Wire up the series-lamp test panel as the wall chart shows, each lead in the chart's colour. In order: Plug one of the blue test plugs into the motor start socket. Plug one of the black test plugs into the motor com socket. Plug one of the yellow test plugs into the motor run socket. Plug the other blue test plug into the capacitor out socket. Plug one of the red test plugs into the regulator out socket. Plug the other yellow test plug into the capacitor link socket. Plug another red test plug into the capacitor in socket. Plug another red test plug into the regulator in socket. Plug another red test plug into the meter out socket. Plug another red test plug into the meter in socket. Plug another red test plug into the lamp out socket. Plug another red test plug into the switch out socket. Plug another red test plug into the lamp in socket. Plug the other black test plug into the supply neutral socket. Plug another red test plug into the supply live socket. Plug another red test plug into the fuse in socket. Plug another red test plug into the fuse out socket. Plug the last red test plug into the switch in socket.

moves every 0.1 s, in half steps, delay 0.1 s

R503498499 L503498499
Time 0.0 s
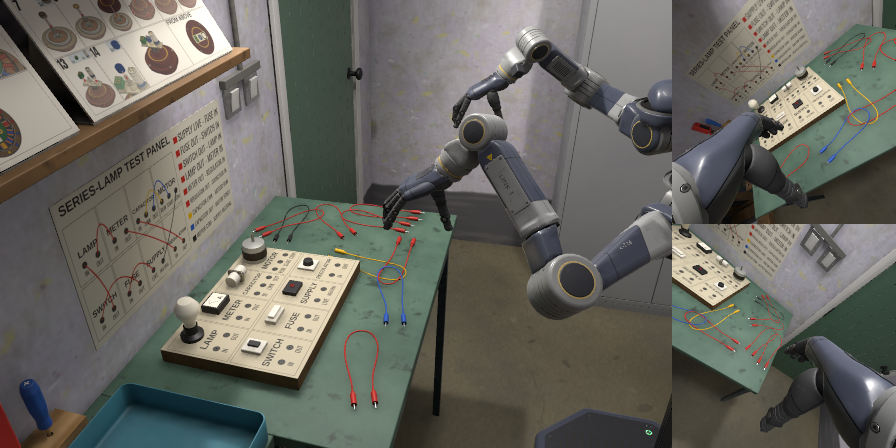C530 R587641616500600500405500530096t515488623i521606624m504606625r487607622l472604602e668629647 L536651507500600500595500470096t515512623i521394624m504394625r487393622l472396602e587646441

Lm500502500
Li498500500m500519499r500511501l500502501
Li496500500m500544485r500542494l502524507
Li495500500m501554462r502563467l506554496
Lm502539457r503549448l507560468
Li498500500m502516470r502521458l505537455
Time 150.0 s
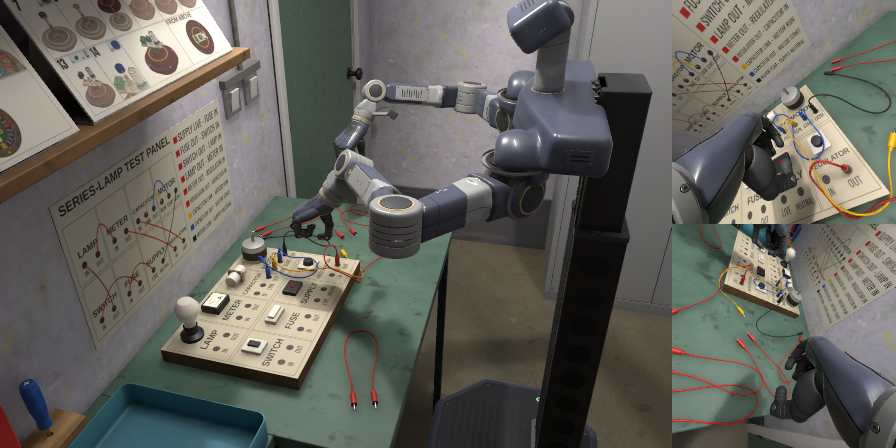C530 R503683652500600500427500432015t517524606i517566608m506543575r490540566l478539560e596643682 L479687554500600499597499478009t518470606i518435608m507457575r490460566l479461560e518629470

R503488531t501504500 L536522557500468500500e456504584
R503494514t501503499i501496498m500500499r500500499l501501500 L537524560500466500500
Rt501510496i502489495m500500497r500500497l501500497 L539528560500464500500
Rt500501499i500498499m500500499r500500499l500500499 L541534561500462500500
Rt500499501i499504502m500500501r500500501l500500501 L542538564500460500500e479530614
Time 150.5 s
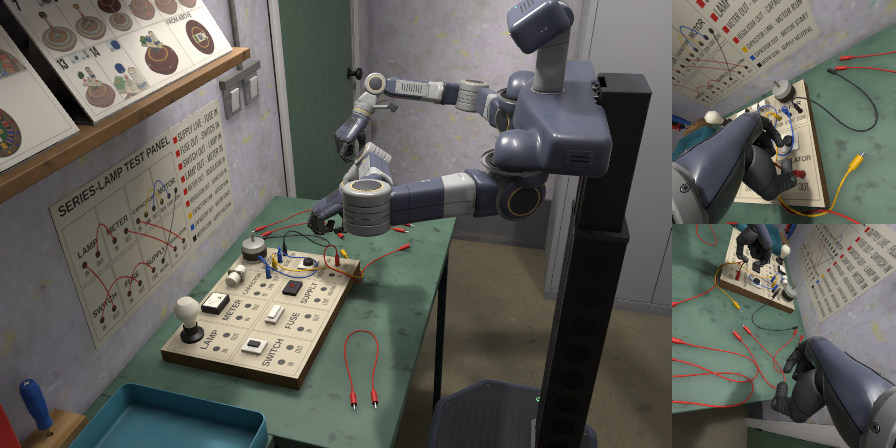C530 R504682657500600500427500432002t518533604i519558605m506543573r490540565l479539558e597643682 L489695570501600500599499511009t518470606i518435608m507457575r490460566l479461560e508634495

Rt500496502 L541548565500460500500e491538617
L538558562499464502500e501544608
L530564548499476502500e507544580
R501498496 L524564533502486501500e510544551
L513550516e508530529
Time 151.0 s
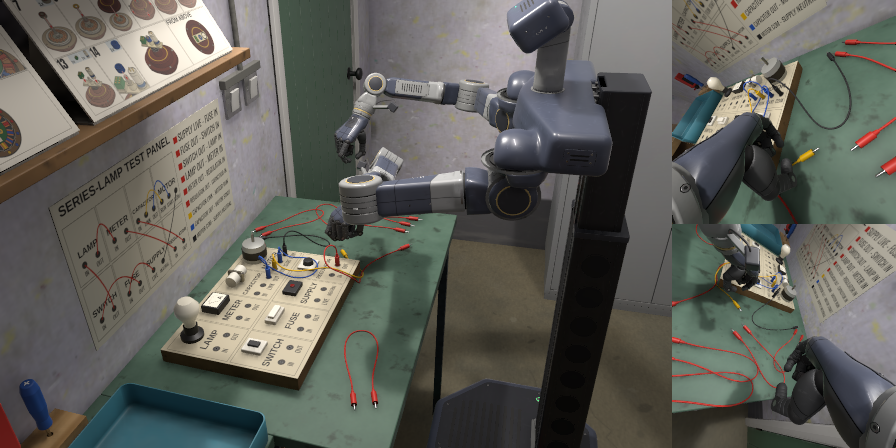C530 R504682657500600500426500432009t518529606i518564608m506543574r490540566l479539560e597643682 L498711585500600499593500538009t518470606i518435608m507457575r490460566l479461560e509645520

L505534504
L503516499
hold
hold
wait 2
R501498496 L500498496
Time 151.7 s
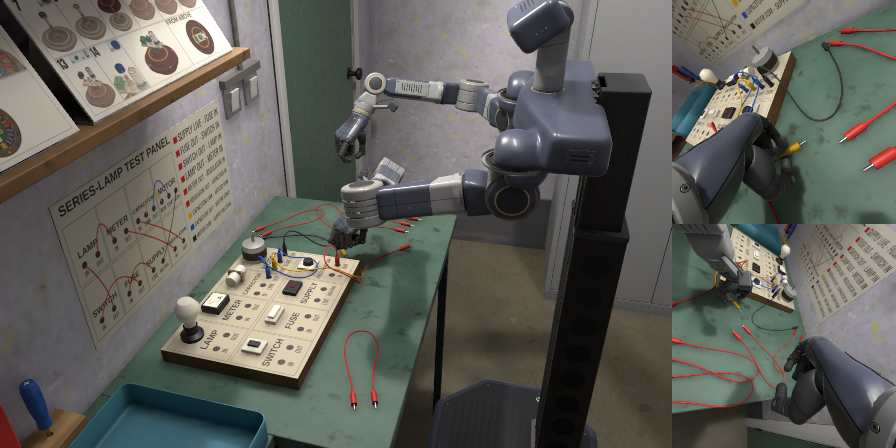C530 R503682657500600500427500432009t518529606i518564608m506543574r490540566l479539560e597642682 L499715586500600500593500538009t518470606i518435608m507457575r490460566l479461560e509647522

R500498494
hold
hold
hold
L494512493
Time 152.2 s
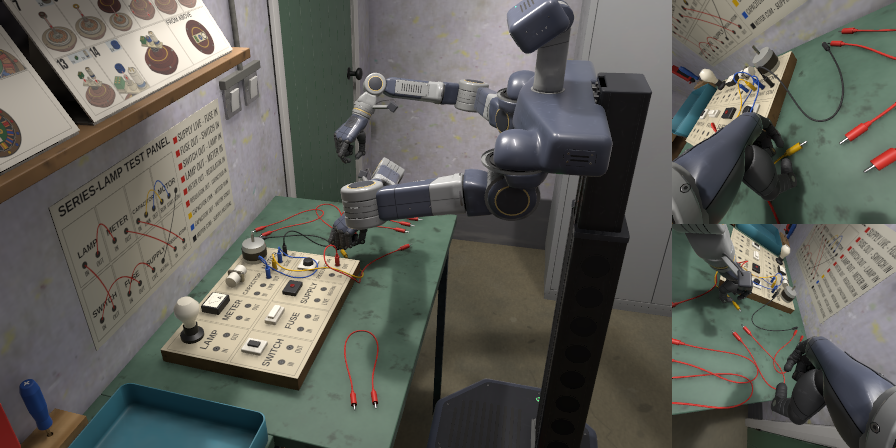C530 R503682656500600500427500432009t518529606i518564608m506543574r490540566l479539560e596642682 L498715586500600500593500538009t518470606i518435608m507457575r490460566l479461560e509647521

L489526489
L493532491
L500528496
L501518498
L501512496
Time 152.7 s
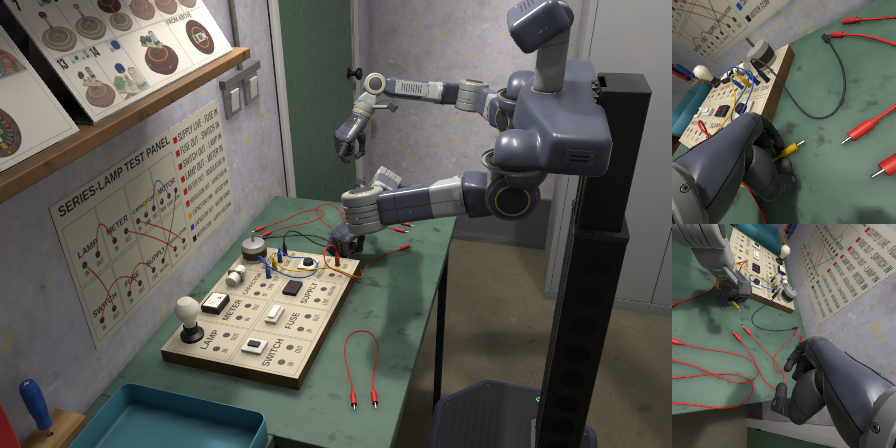C530 R503682656500600500427500432009t518529606i518564608m506543574r490540566l479539560e596642682 L497722585500600500593500538009t518470606i518435608m507457575r490460566l479461560e510651521

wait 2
Li500500501
hold
Lt499496500i500503501
L503502499i500504501
Lt500496500
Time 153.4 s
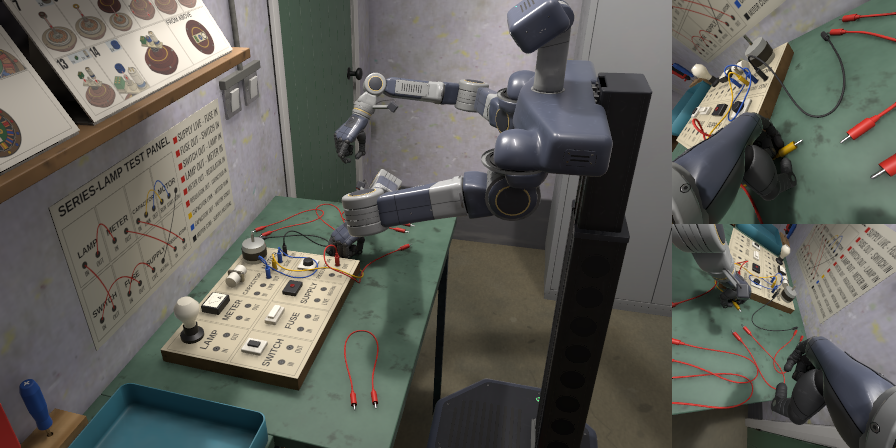C530 R503682656500600500427500432009t518529606i518564608m506543574r490540566l479539560e596642682 L496723585500600500592500538005t517468606i518438607m507457575r490460566l479461560e510651520

Li500504500
Lt500498500i500505500
Lt500498500
Lt500502500i500499500
Lt501496497i501504497m500500498r500500498l500500499
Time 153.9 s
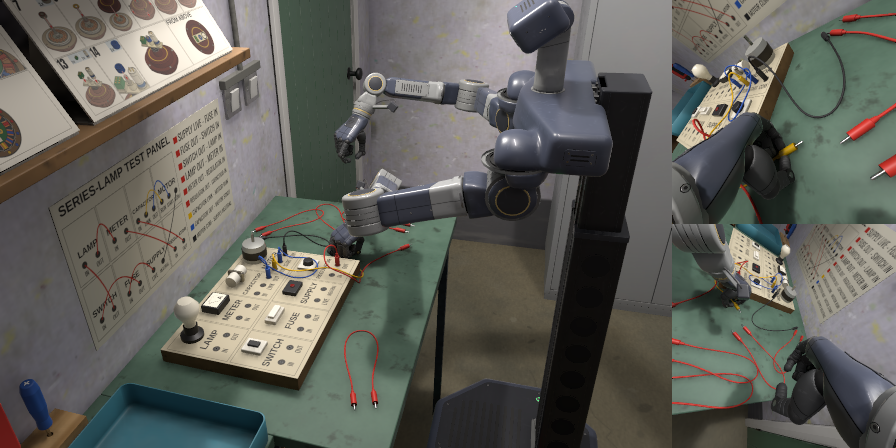C530 R503682656500600500427500432009t518529606i518564608m506543574r490540566l479539560e596642682 L496723585500600500592500538002t517466606i518441607m507457575r490460566l479461560e510651521

Lt502490494i502510494m500500497r500500497l500500497
Lt502486493i503513494m500500497r500500497
Lt501488494m500500497r500500497l501500497
Lt501487494i499512494m500500497r500500497
Lt503487494m500500497r500500497l501499498
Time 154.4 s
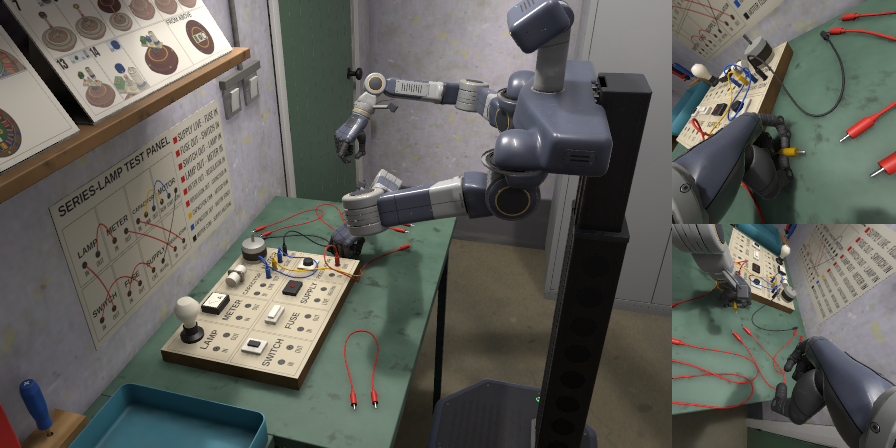C530 R503681656500600500427500432009t518529606i518564608m506543574r490540566l479539560e596642682 L497723585500600500593500538000t516463604i527445606m507457570r490460562l479460556e510651521

L501498498i495511494m500500497r500500497l500500498
L501494496t505487493m500500497l500500498
L501492496i498513492m500500497r500499497l500500498
L501490498
L501492498t503487493m500499497l500499498
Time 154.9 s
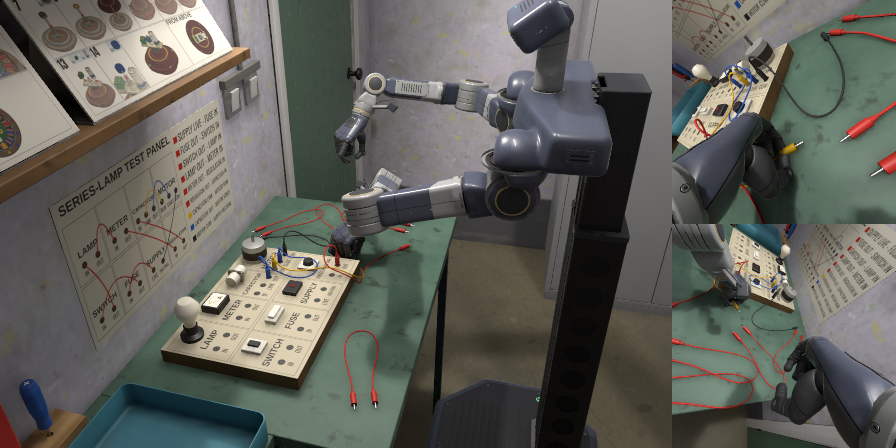C530 R503682656500600500427500432009t518529606i518564608m506543574r490540566l479539560e596642682 L497722585500600500593500538000t518463605i518443608m507457565r490460558l479460552e510651520

hold
Lr499499499l500499499
hold
L501494496e499492504
L500480496m500499499r500498499e497486501
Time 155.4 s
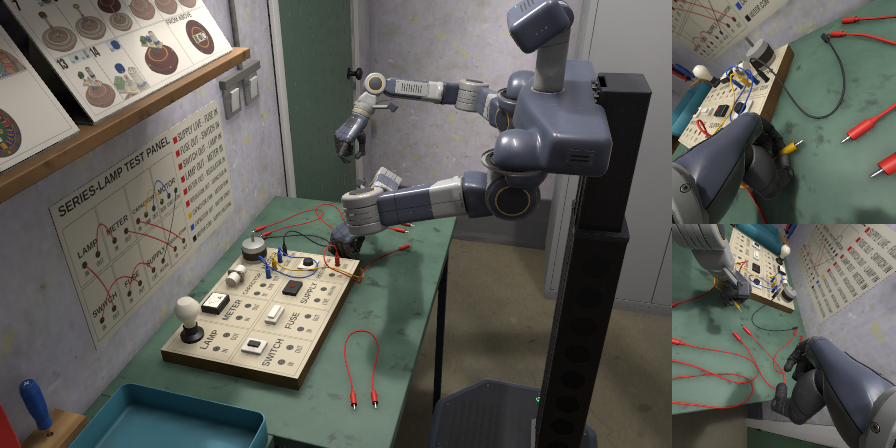C530 R503682656500600500427500432009t518529606i518564608m506543574r490540566l479539560e596643682 L497721585500600500593500538000t518463605i518443608m507456563r490459556l478459551e509650520

L499460491e495478491
L501432475498500499500e492464477
L506412457496504499500e490454460
L511404444494514498500e491446441
L511404433489522496500e494440433
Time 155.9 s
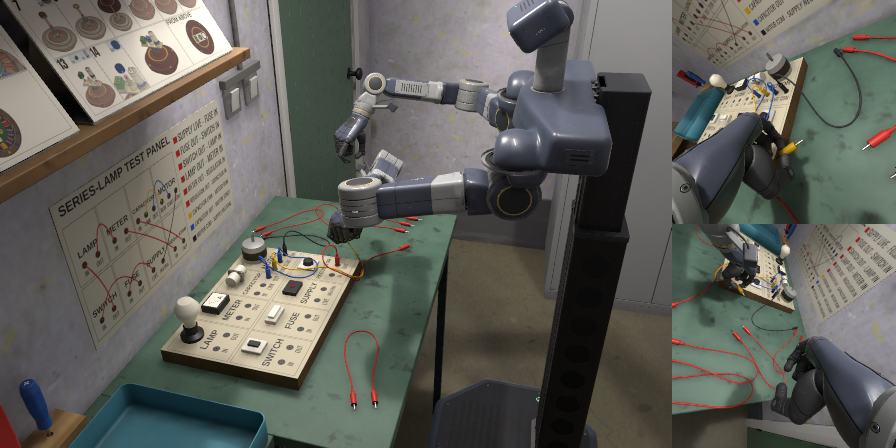C530 R503682656500600500427500432009t518529606i518564608m506543574r490540566l479539560e596642682 L498702577501600498594500533000t519463605i518443608m507455562r490457556l478459551e507639511

L505416433483528495500e501436436
L497432437481534495500
L486448443478538496500
L475460447477538498500
L465472452479538498500
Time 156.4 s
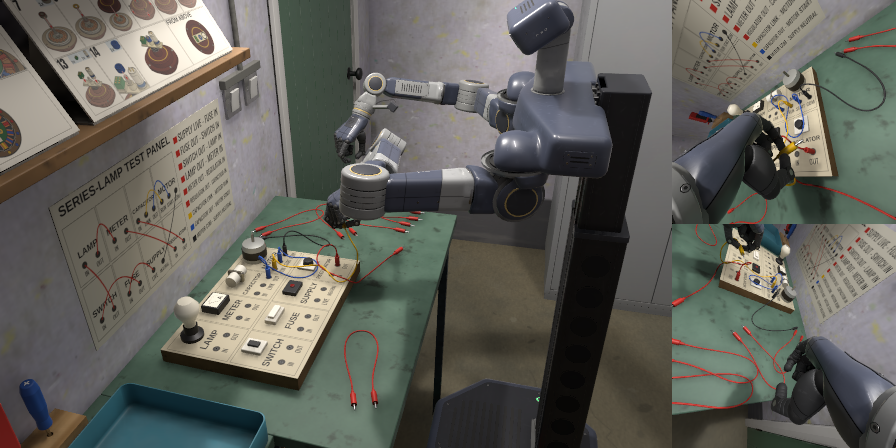C530 R503681656500600500427500432009t518529606i518564608m506543574r490540566l479539560e596643682 L495685560500598479600500502000t519463605i518443608m507455562r490457556l478459551e509625494

L457482457478538500500e516470453
L447492460480538503500e517474455
L442500462479538505500e517484457
L437510464480538507500t501487494i503514490e515494461
L431516469479538509500e512498468
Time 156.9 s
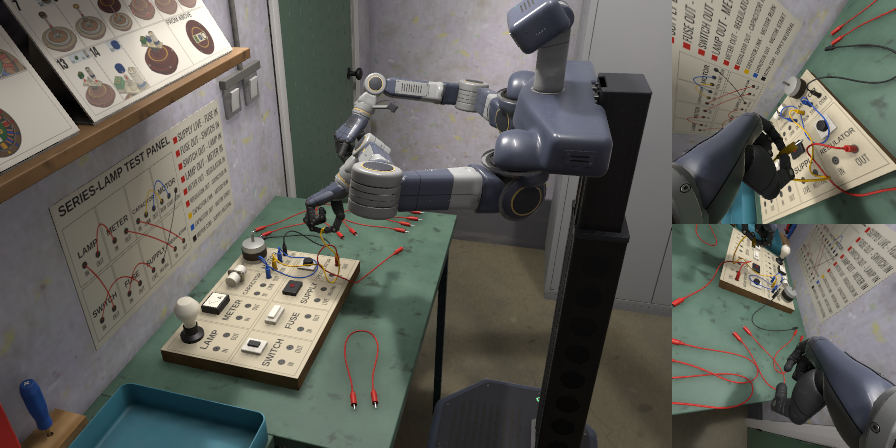C530 R503682656500600500427500432009t518529606i518564608m506543574r490540566l479539560e596643682 L479683549487592462594500467000t519463605i519443607m507455562r490457556l478459551e514620482

L426524471481540510500e511506472
L422530474481540510500e508514473
L421536478482540512500e505516483
L423540483483540515500
L425542483485538516500
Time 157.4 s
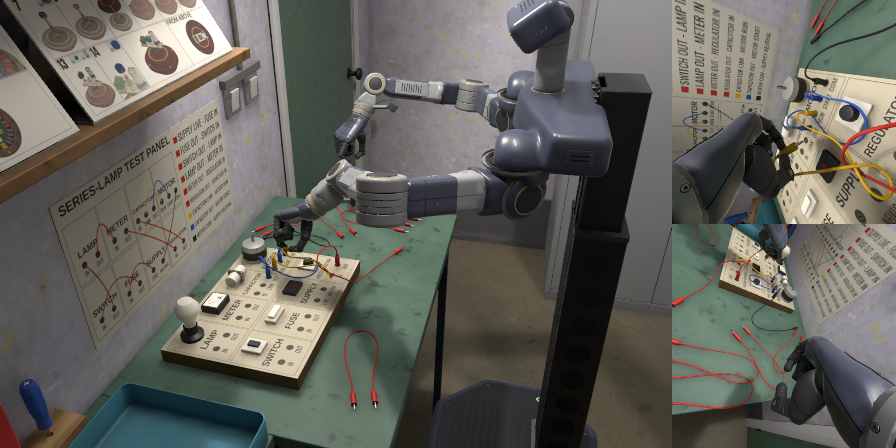C530 R503682656500600500427500432009t518529606i518564608m506543574r490540566l479539560e596642682 L457692542462581455576499435000t518463605i519443607m507455562r490457556l478459551e516622476

L429542485487538516500
L434542487490536515500t501486492i502514491
L440542487490530513500e500528496
L451540487494522510500e498526499
L464536488497516507500
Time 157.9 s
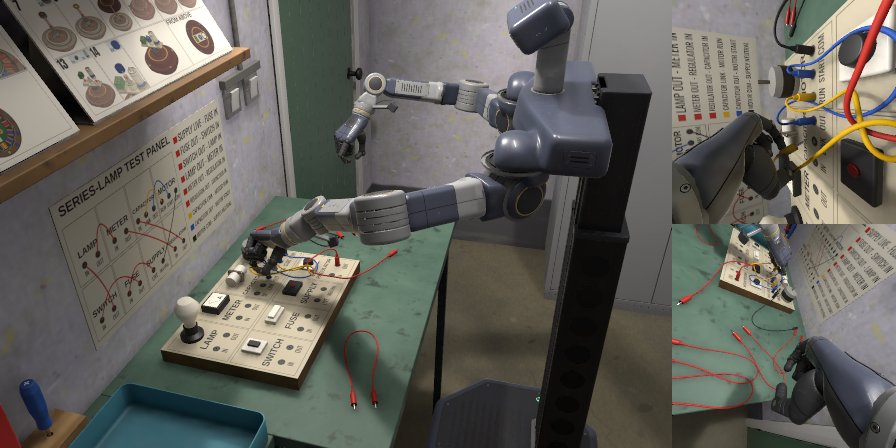C530 R503681656500600500427500432009t518529606i518564608m506543574r490540566l479539560e596643682 L438703539441571462554499416000t517463605i520443607m507455562r490457556l478459551e516630474

L480528490
R503500499 L493522495501504503500
L499510497
L501502498
hold
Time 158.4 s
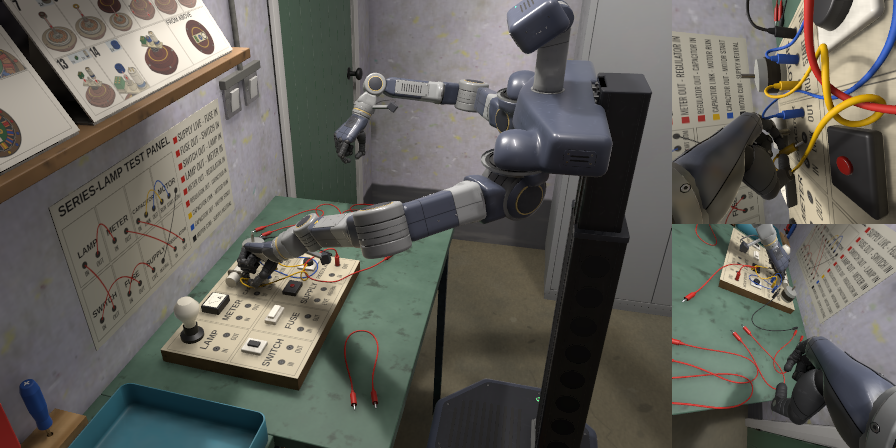C530 R503682656500600500427500432009t518529606i518564608m506543574r490540566l479539560e597642682 L435707538438570464550500413000t517463605i520443607m507455562r490457556l478459551e516635474

hold
L503496499
L502494501
L503494503
L503496508
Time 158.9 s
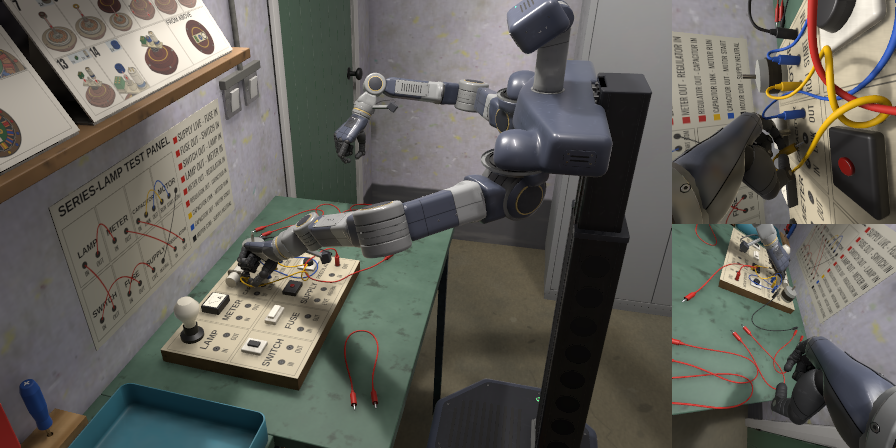C530 R503682656500600500427500432009t518529606i518564608m506543574r490540566l479539560e596643682 L435707539438570464550500413000t517463605i520443607m507455562r490457556l478459551e516634474

L504500506
L504504501
L507504498
L510502497
L507504498
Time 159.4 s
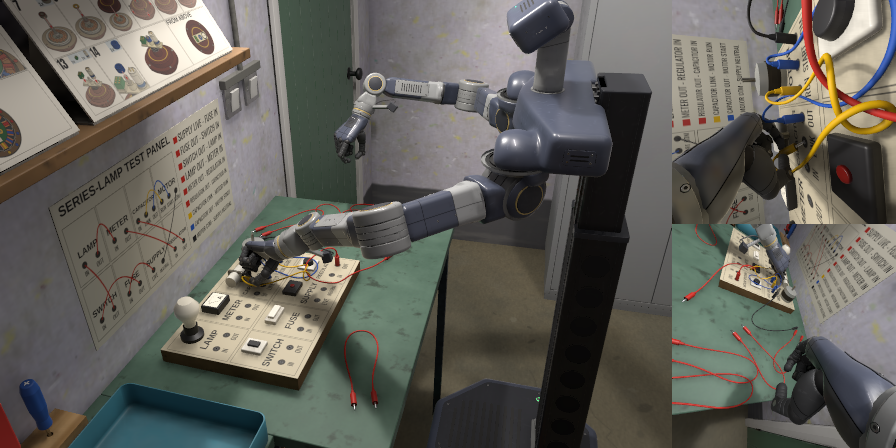C530 R503682656500600500427500432009t518529606i518564608m506543574r490540566l479539560e597642682 L436707539438570464550500413000t517463605i520443607m507455562r490457556l478459551e516635474

L504506500
L504506500
hold
L503502499
hold
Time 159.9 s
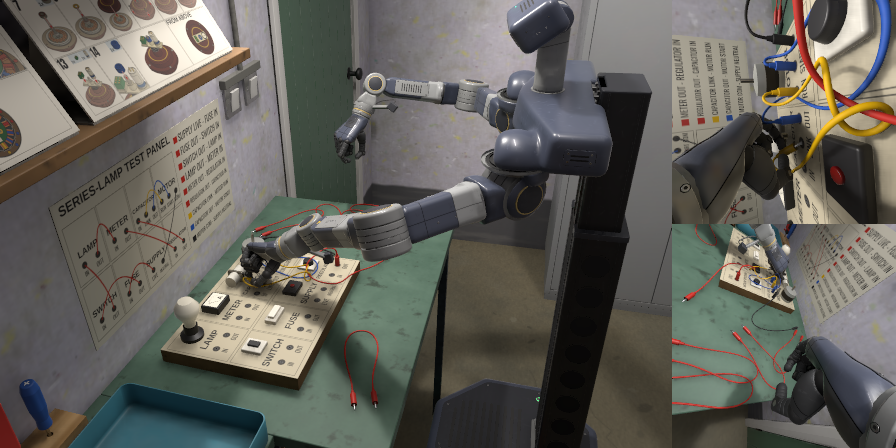C530 R503682656500600500427500432009t518529606i518564608m506543574r490540566l479539560e596642682 L437708540438570464550500414000t517463605i520443607m507455562r490457556l478459551e516636474

L504502500t503488494i502513492
L508500501t502490495i501512494
L512498503t502491496i502510495
L515498506t502492497i502509495
L519498507
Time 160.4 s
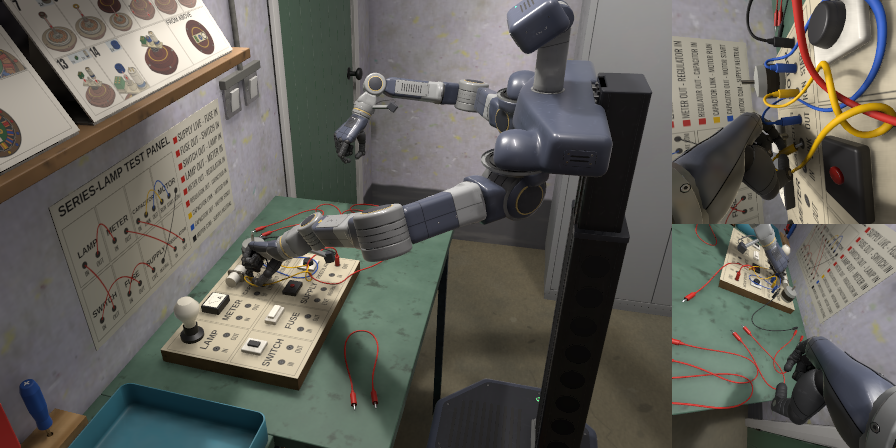C530 R503682656500600500427500432009t518529606i518564608m506543574r490540566l479539560e596642682 L438707540438570464550500414000t516463605i519443608m507455562r490457556l478459551e516636473

L521498506t502493497i501509495
L522500509
L524504509t503494497i501508495e496496505
L524506509i502508496e499498504
L517506507e497504503
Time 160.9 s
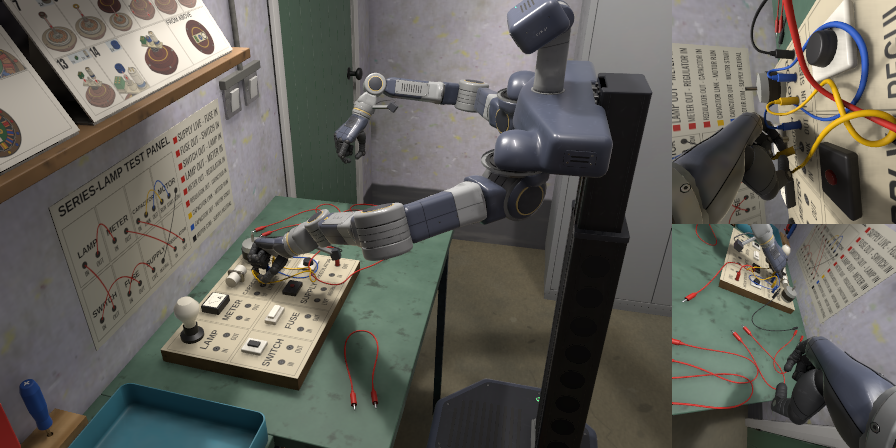C530 R503681656500600500427500432009t518529606i518564608m506543574r490540566l479539560e596642682 L442706542438569464550500413000t516464605i518443608m507455562r490457556l478459551e516635473

Le499510504
hold
hold
L506506500t503491496i501509494m500500501r500500501
L508510501t503485492i502515490m500501502l500500501
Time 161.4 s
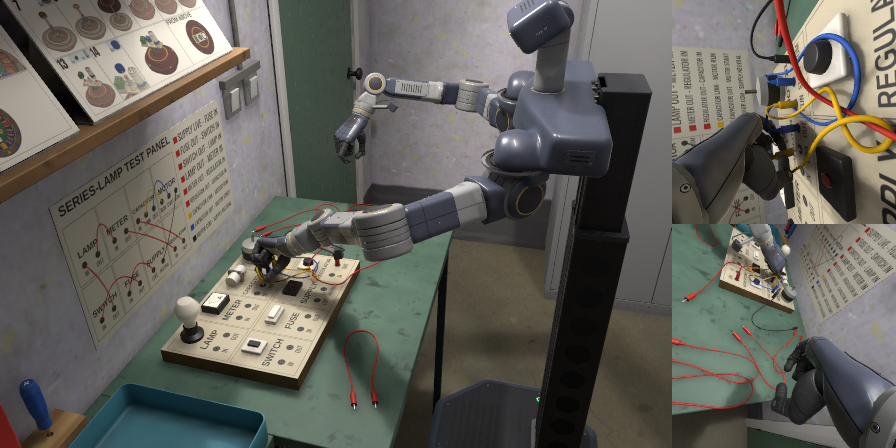C530 R503681656500600500427500432009t518529606i518564608m506543574r490540566l479539560e596643682 L443707542438569464550500413000t516464606i519443609m507455562r490457556l478459551e516636473

L510516502t504479488i504520486
L511518500m499500500
L511520498i504521485m500499499r500500499l500500499
L508518497t506480487i505522484
L508514497
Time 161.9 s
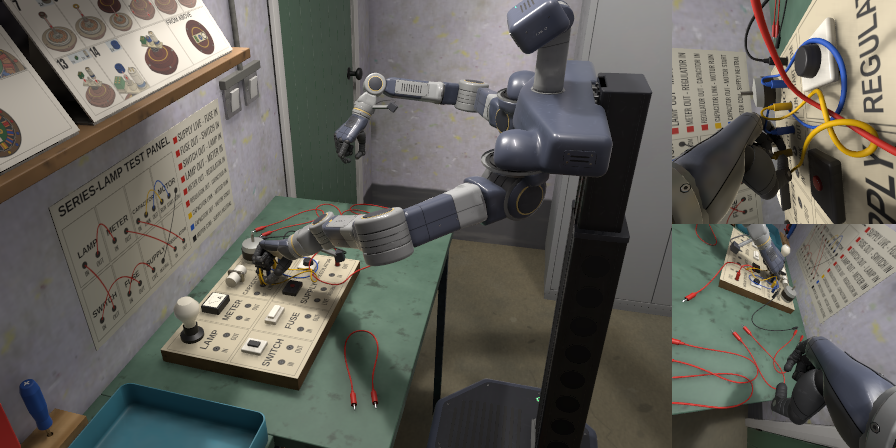C530 R503682656500600500427500432009t518529606i518564608m506543574r490540566l479539560e596643682 L443709542437569464550501413000t515463606i518442609m507455563r490457556l478459551e516638473

L508518497
L505520498
L503520497
L503520497499498497500
L503522497
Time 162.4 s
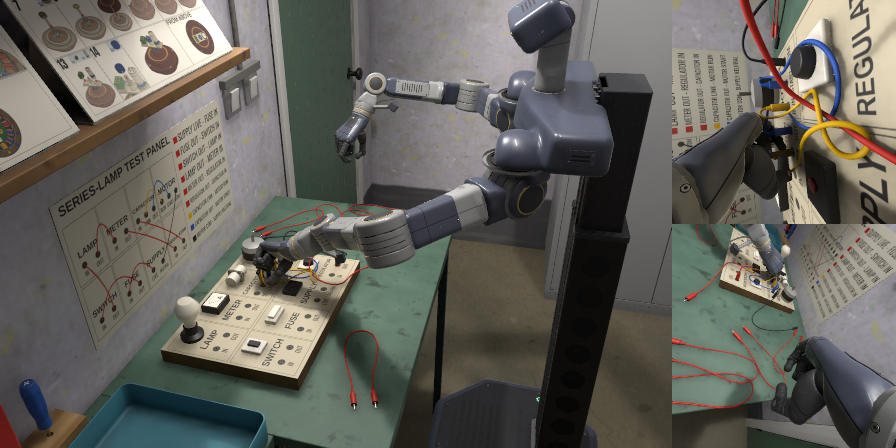C530 R504681656500600500427500432009t518529606i518564608m506543574r490540566l479539560e596643682 L444710542438569464551501414000t515463606i518442609m507455563r490457556l478459551e516640473

L503522497
hold
hold
L503506497t505482489i505519486m500501500r500500501l500500501
L501500498t503491495i502510492m500501504r500500503l501501503
L501498498t502503501i500498498m500500507r500502508l501502507
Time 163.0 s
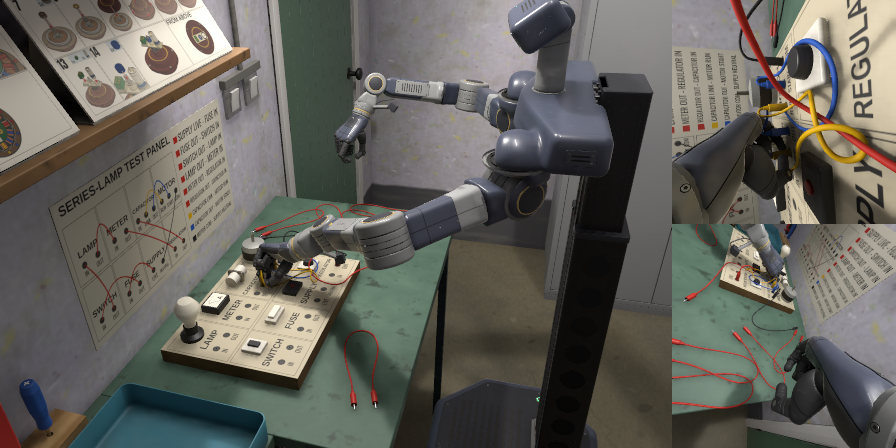C530 R503682656500600500427500432009t518529606i518564608m506543574r490540566l479539560e596643682 L444711542438570464551501414000t515463606i518442609m507455563r490457556l478459551e516640473

Lt502508501i500493499m500501509r500501506l501501504
Lt501509501i499492499m499501507r500501503
L501498498t501508501i499493500r500500502l500500502
L501482496m500500503
L505462493m500499503r500500502
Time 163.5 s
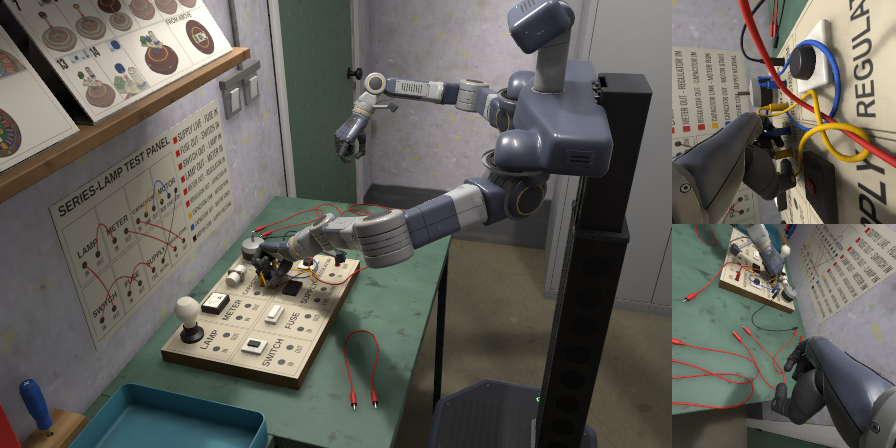C530 R503681656500600500427500432009t518529606i518564608m506543574r490540566l479539560e596643682 L444710542438570464551500414012t517472606i517434607m506457573r490459564l478460557e516638473

L511438498t500497499i500503499m500500501r500501501l501500501e505450493
L523420507502500501500t500491497i501508497m500500497r500500499l501500499e505434498
L557428524505496493500t500498500i500502501m500500499r500501501l500500501
L590446539508492484500t500497499i500502500r500500501
L606470548513490477500t500503501i500498501m500500502
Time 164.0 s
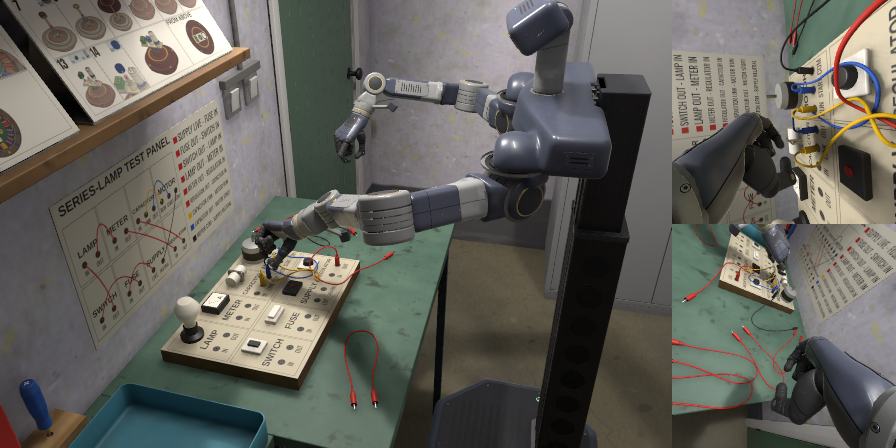C530 R503681656500600500427500432009t518529606i518564608m506543574r490540566l479539560e596643682 L453693545441573465552501415006t518468606i518437607m506457573r490460565l479461559e518624472

L606486548517488474500e492488514
L600498546519488473500e490502515
L595506543518488475500e488512515
L592516540518488475500e486526518
L594524541518488475500e484532524
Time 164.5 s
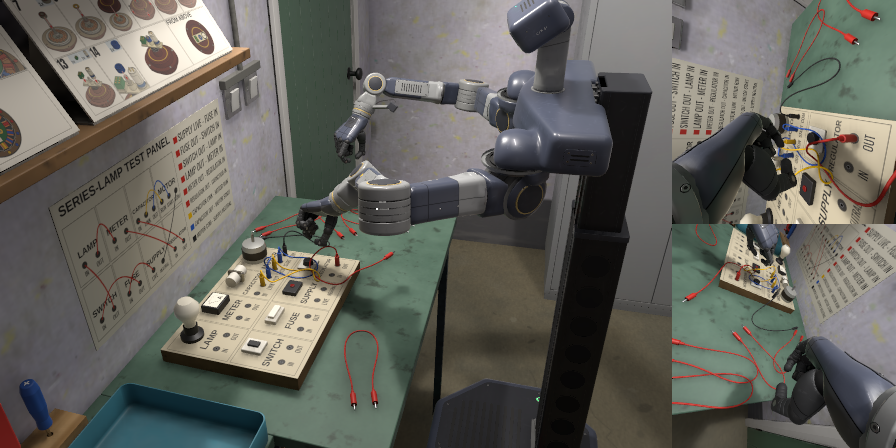C530 R503682656500600500427500432009t518529606i518564608m506543574r490540566l479539560e596642682 L481692558463589473561501421009t518470606i518436607m506457574r490460566l478460559e516625475

L617530552525486469500e482548529
Re498502499 L640538564531482465500e481568538
L634546559532482467500e485584539
L608554547527486474500e494584538
L577558534517492483500
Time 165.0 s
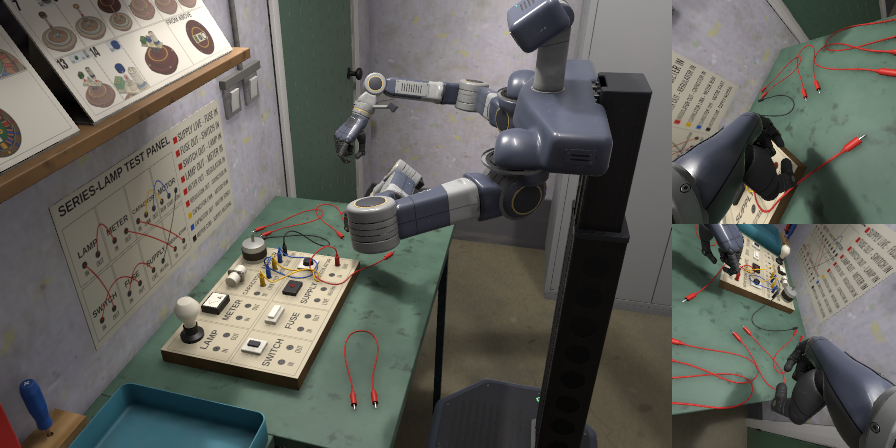C530 R503682656500600500427500432009t518529606i518564608m506543574r490540566l479539560e596643682 L514703574493600494572501431009t518470606i518436607m506457574r490460566l478460559e512644485

L551556522510496491500
L528546511504498495500
L512532503
L504516500
hold
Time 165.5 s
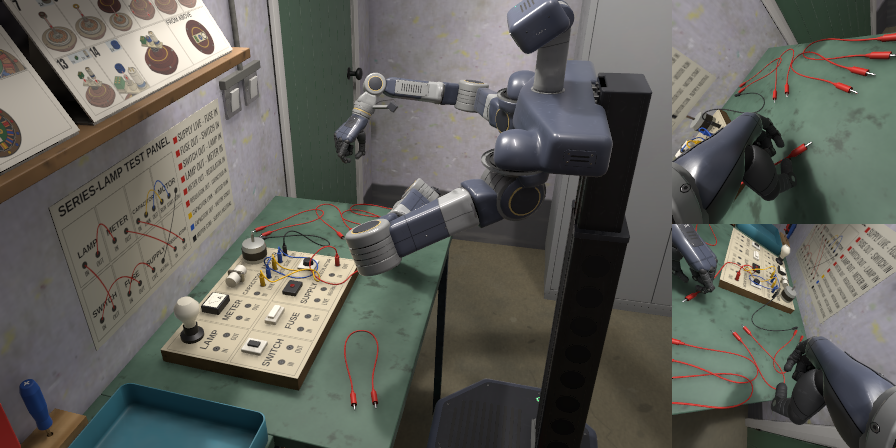C530 R503682656500600500427500432009t518529606i518564608m506543574r490540566l479539560e596643682 L524715579500600500574500433009t518470606i518436607m506457574r490460566l478460559e512654489

hold
L499514504500498500500e499504508
L494528509500496500500e500512515
L497532507e502518511
L499526502e504516501
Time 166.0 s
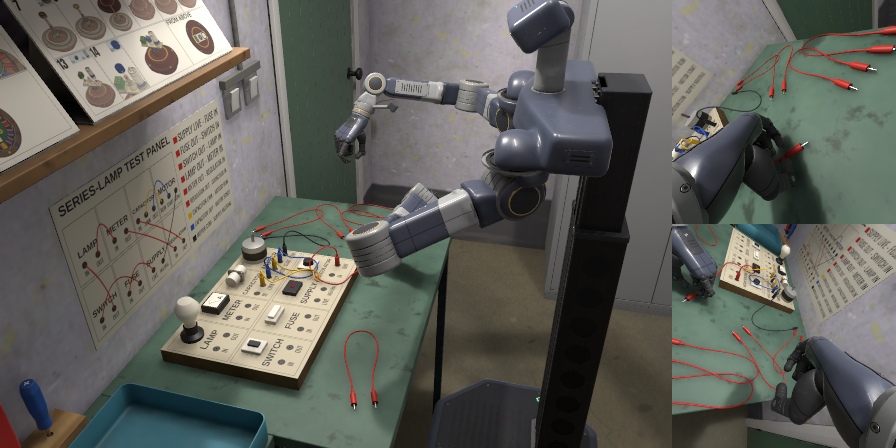C530 R503682656500600500427500432009t518529606i518564608m506543574r490540566l479539560e596643682 L523719580500600500575500434009t518470606i518436607m506457574r490460566l478460559e512656491

L501520496e504512500
L501512496e503506499
hold
Li499499501
L501504498
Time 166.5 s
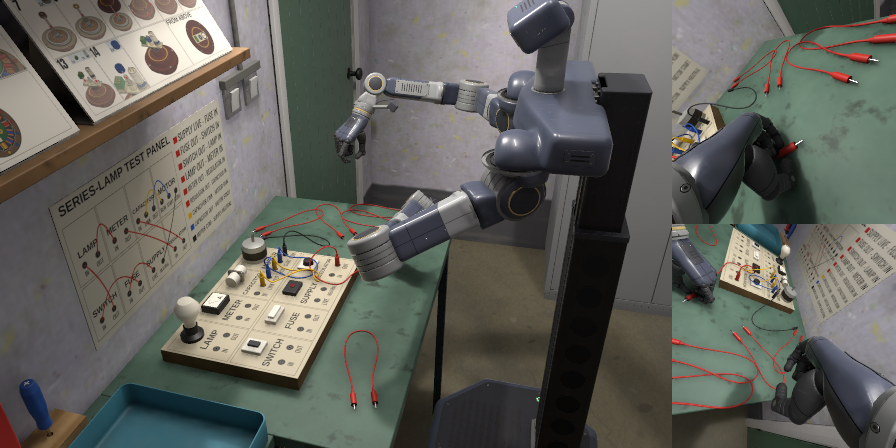C530 R503682656500600500427500432009t518529606i518564608m506543574r490540566l479539560e596643682 L523723580500600500575500434009t517470606i518436607m506457574r490460566l478460559e513658491

Lt500501501
L501504498500498500500t500496501i500503502
Li500504501
Lt500496500i500504501
Lt500497500i500505500
hold
Lt500498500i500504500
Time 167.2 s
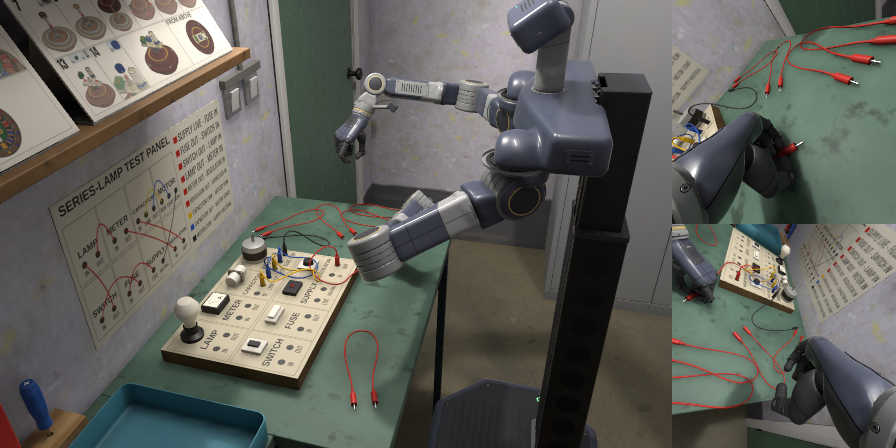C530 R503682656500600500427500432009t518529606i518564608m506543574r490540566l479539560e596643682 L523722581500600501576501435002t517466606i518441607m506457574r490460566l478460559e513658491

Lt500500499i500502499
Lt501494496i501507496m500500497r500500498l501500498
Lt502488493i503512493r500500497
Lt502488493m500500497l501500497
Lt502487494i501512495m500500497r500500497
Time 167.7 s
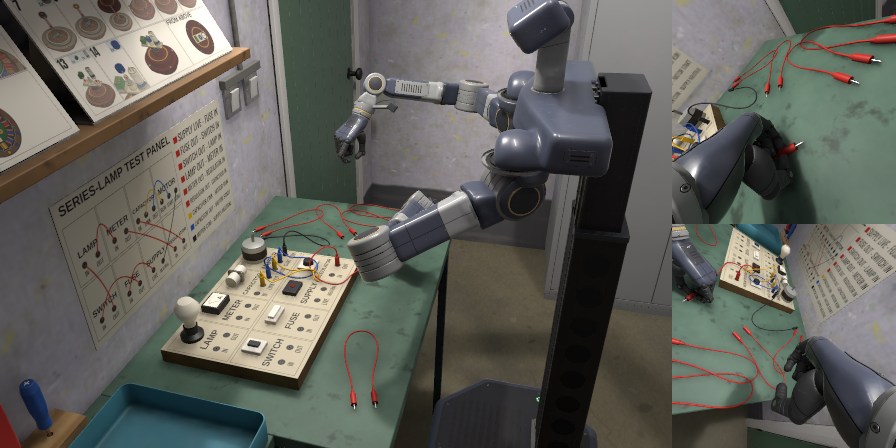C530 R503682656500600500427500432009t518529606i518564608m506543574r490540566l479539560e596643682 L523723580500600501576501435000t518464605i522443606m506457572r490460564l479460558e513658491

Lm500500497r500500497l500500498
L503500497i498512494m500500497r500500497l500500498
L501498496t503487493m500500497r500500497l500500498
L500496496
L499492497m500500497r500499497l500499498
